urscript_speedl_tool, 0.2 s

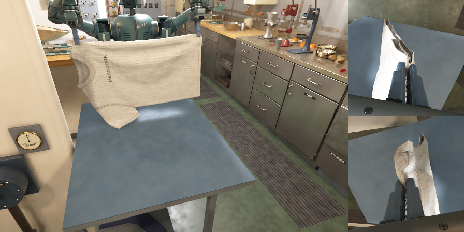R -463 230 1049, 8 96 -25, -27 27 92, 4. L 132 228 1227, 7 96 -27, 27 -28 -92, 4. Base. Camera 1490, 0 52 85, 100 0 0

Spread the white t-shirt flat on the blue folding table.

speedl(in_tool([-0.013, 0.019, -0.106, 0.11, -0.02, 0.00]), a=5) # right
rq_move(241) # right
speedl(in_tool([0.013, -0.019, -0.107, -0.10, 0.01, 0.00]), a=5) # left
rq_move(255) # left
set_base([0.000, 0.000, 0.00])
